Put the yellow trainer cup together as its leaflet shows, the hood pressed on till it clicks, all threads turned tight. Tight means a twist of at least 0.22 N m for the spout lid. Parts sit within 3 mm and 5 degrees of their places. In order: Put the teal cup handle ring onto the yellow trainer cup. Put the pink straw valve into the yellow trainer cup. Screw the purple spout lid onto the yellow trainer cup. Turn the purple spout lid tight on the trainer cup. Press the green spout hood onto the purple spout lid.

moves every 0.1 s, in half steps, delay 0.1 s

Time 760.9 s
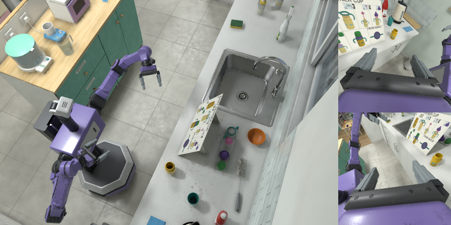C563 R388853383559543568575502434094e320890299 L454857478520544412407480469094e387893546

hold
R500498500 L500496500
R500490500e500490500 L500490500e500490500
R500480500e500480500 L500480500e500480500
R500466500e500466500 L500468500e500468500
R498454500e500456500 L498456500e500456500
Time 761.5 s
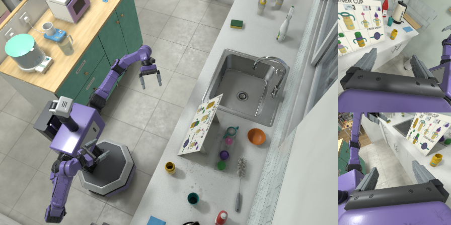C563 R388851383559543568575502434094e320888299 L454855478520544412407480469094e387891546

R498442500e502446502 L498442500e502446498
R500436500e505440503 L500434500e503438495
R500436500e504442501 L500436500e504440497
R500438500e504440501 L500438500e502440498
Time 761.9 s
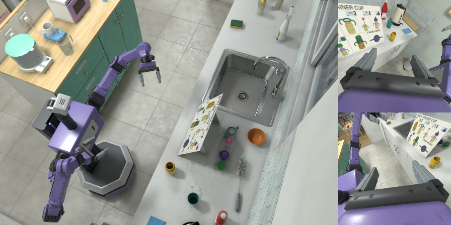C563 R388843383559543568575502434094e320881300 L454847478520544412407480469094e388884546

R500444500e500444500 L500444500e500444500
R500444500e500444500 L500442500e500444500
R500446500e498444498 L500444500e500444500
R500442500e498442500 L500442500e500442500
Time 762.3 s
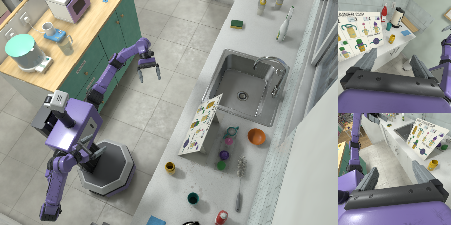C563 R388834383559543568575502434094e321873300 L454838478520544412407480469094e388875546

R500444500e500444500 L500444500e500444500
R500444500e500446500 L500446500e498446500
R500446500e502446500 L500446500e500446500
R500444500e500444500 L500444498e500444500
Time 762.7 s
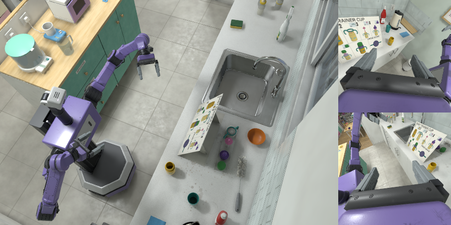C563 R388826383559543568575502434094e321864300 L454830478520544412407480469094e388867546

R500444500e500444500 L500442498e500444500
R498444500e500444500 L500444500e500444500
R498446500e498446500 L498446500e498446500
R498450500e498450498 L500450500e498450502
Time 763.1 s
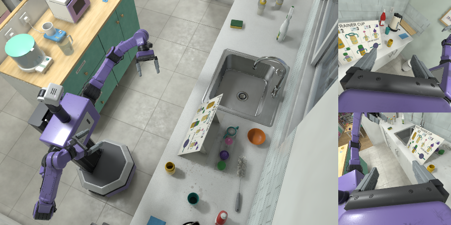C563 R388816383559543568575502434094e321853300 L454820478520544412407480469094e388856546

R500446500e500446500 L500446500e500446500
R500446500e500446500 L500446500e500446500
R500444498e500444500 L500444500e500444500
R500442500e500442500 L498442500e500442500
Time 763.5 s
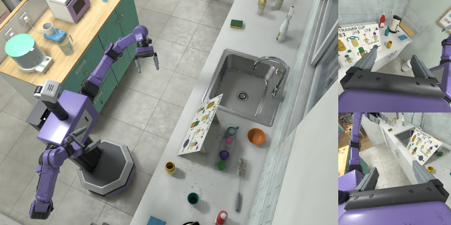C563 R388809383559543568575502434094e321847300 L454813478520544412407480469094e388850546

R500440500e500442500 L500440500e500442500
R500442500e500442500 L500442500e500442500
R500444500e500444500 L500444500e500444500
R500446500e500446500 L500446500e500446500
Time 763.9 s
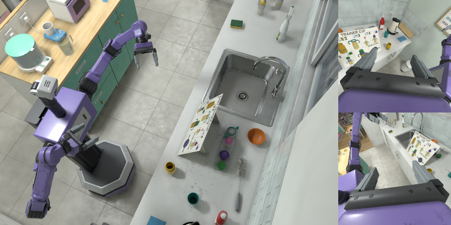C563 R388800383559543568575502434094e321838300 L454804478520544412407480469094e388841546

R500448500e498448498 L500448500e498448502
R500454500e495450497 L500454500e497450505
R500464500e493458497 L500464500e497460505
R500476500 L498476500e495474505
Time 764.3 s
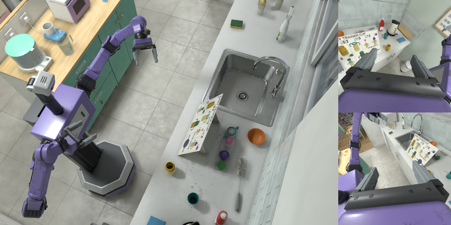C563 R388792383559543568575502434094e321830300 L454796478520544412407480469094e388833546

hold
L500494500
hold
hold
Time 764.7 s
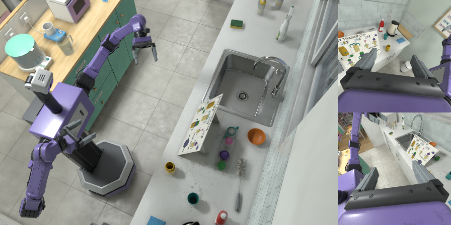C563 R388790383559543568575502434094e320827299 L454794478520544412407480469094e387830546

B500500503
B500500511
B500500525
B500500539
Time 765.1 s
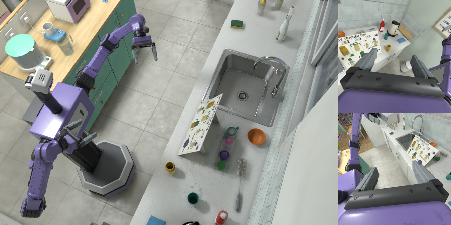C563 R389790384558543569576502436094e321827299 L453794480521544413408480468094e386830547

L499500506 B500500551
B500500561
R500500504 B500500570
L498498502 B500500577
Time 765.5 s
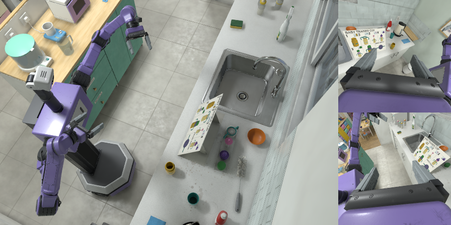C563 R395790396547543577585502447094e338827301 L444794500534544417413480454094e371830555

L498498502 B500500581
B500500583
B500500583
B500500580
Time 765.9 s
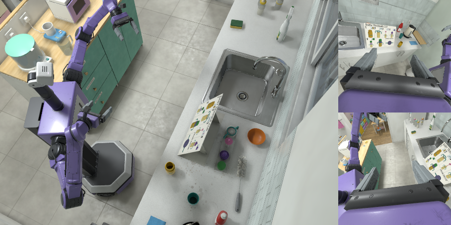C563 R402790418526543586596502471094e374827313 L423794531554544428428480434094e335830566

B500500575
B500500567
B500500558
L502500496 B500500547
